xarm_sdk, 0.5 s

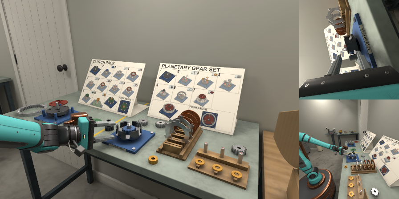R 598 32 61, 85 -50 -16, -13 8 -99, 47. Camera 104 -405 406, 83 45 -32, 47 -88 -1
arm.set_servo_cartesian([597.6, 31.7, 61.4, -99.0, 0.1, -120.7])
arm.set_gripper_position(362)

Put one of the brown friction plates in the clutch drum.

arm.set_servo_cartesian([591.6, 35.8, 68.9, -99.0, 0.1, -120.7])
